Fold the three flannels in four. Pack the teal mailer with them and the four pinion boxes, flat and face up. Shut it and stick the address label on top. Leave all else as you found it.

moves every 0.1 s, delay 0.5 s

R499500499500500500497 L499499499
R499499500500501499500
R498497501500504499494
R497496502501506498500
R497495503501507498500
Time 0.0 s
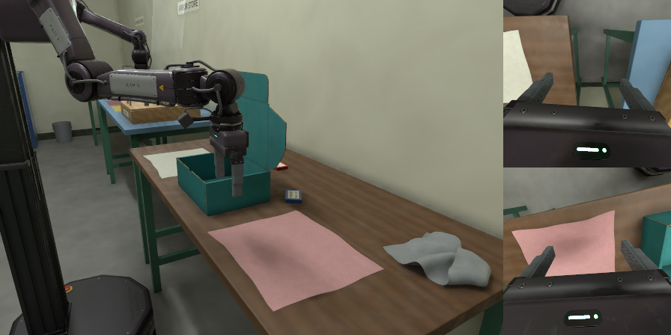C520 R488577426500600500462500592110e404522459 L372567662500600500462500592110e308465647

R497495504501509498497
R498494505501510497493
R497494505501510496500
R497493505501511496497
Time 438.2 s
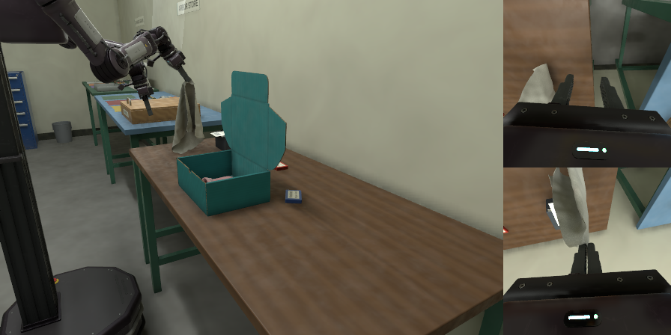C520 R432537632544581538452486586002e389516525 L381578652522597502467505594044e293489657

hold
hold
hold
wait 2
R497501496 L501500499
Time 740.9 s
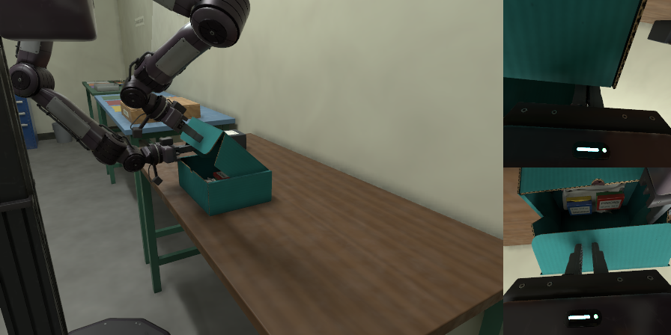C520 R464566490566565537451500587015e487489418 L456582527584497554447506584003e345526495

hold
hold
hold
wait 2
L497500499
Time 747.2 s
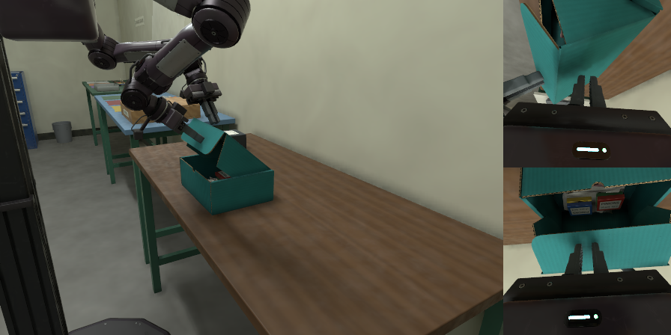C520 R464567491567564537452500588015e487489420 L472561517539582459572500569008e372507561

R500501499501500499500 L498503496
R500503499 L497503497500500500500
R500503499501500499500 L497503497
R500503499501500498500 L497503497
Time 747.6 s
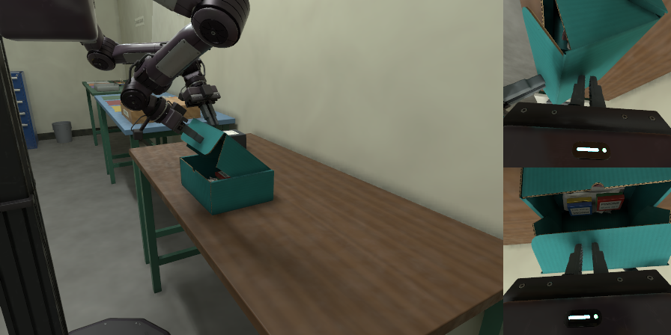C520 R464567491567564537452500588015e487489420 L471562516540582459572500569007e371508561

R500504499 L497503497
R500505499501500498500 L497504497
R500504499 L497504497
R500505500501501498500 L497503497
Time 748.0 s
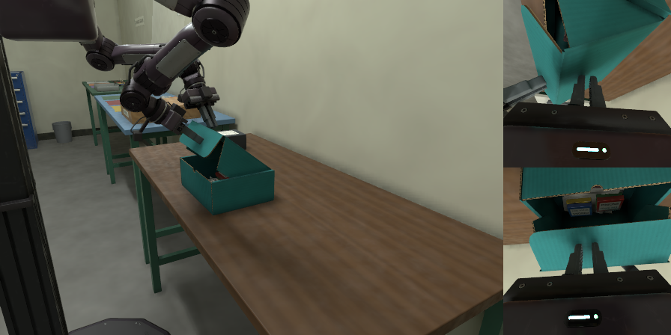C520 R463568490567564537451500587015e487489421 L470564515540582459572500569007e370508561

R501505500501501498500 L496503497
R500505500501500498500 L496504497
R501505500501500498500 L496504497
R501506500501500498500 L496504497
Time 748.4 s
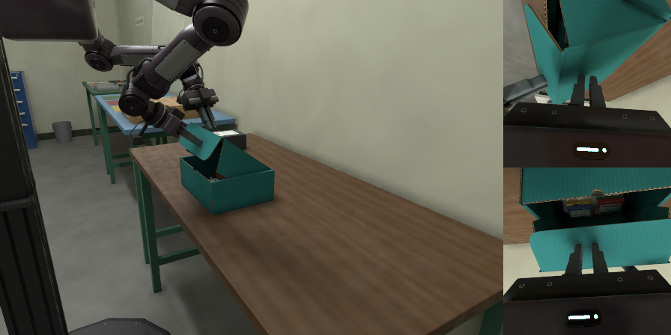C520 R463570490568562538451500587015e486488425 L469565515540582459572500569007e369509560

R501505500501500498500 L496504497
R501505500501500498500 L496504497
R501505500501500498500 L496504497
R501505500501500498500 L496504497
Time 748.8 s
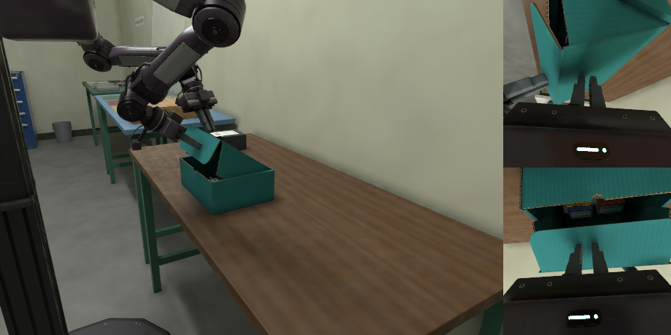C520 R462572490570560539452500588014e485489428 L469567514540582459572500569007e368509560

R501505500501500498500 L496504497
R501505500 L496503497
R501504500501500499500 L496503497
R501504500501500498500 L496503497
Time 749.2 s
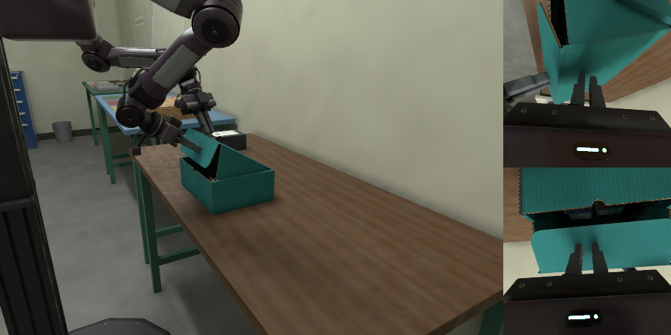C520 R462574490572558540452500587015e484489431 L468568513540582459572499569007e367509560

R502503501501501498500 L497503498
R501503501 L497503498
R501502500501500499500 L497503498
hold
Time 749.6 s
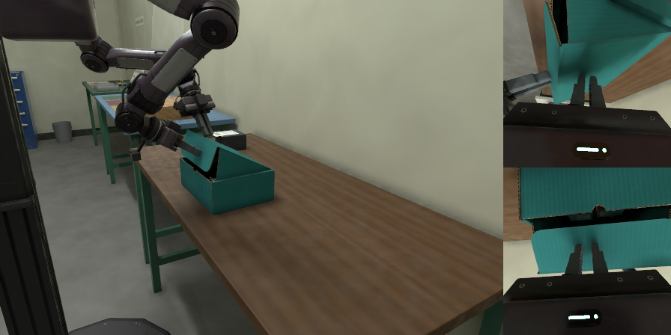C520 R462577490573556540451500587014e482490434 L467570513540582459572500569007e367509559

R501500500
hold
hold
hold
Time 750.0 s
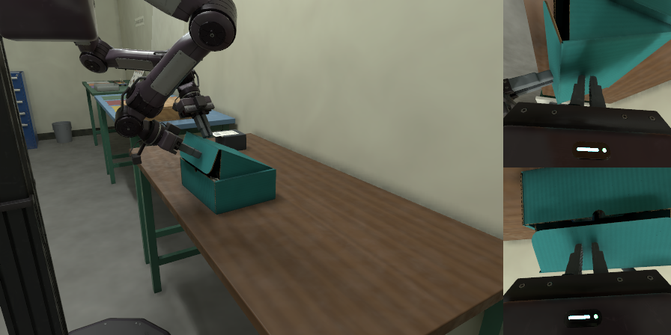C520 R462578490574554540452500588014e481491436 L466571513540582459572500569007e366510559

L501494499502503500503
L503487501504506500508
L506484503505508499500
L507487503506509499513
L507492502507510500500
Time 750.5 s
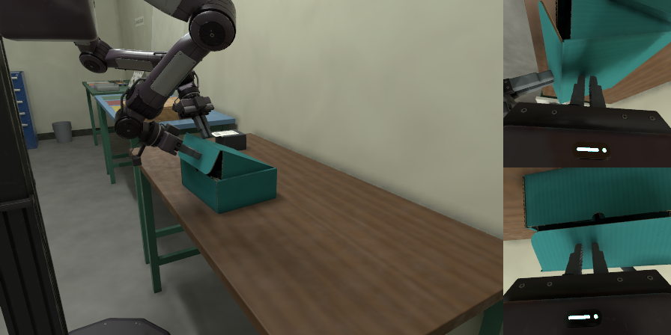C520 R462579490574553541452500588015e481491437 L466571513540582459572500569007e366510559

L508497502508511500504
L508500502508511499500
L509501502508512499506
L510501501508513499500
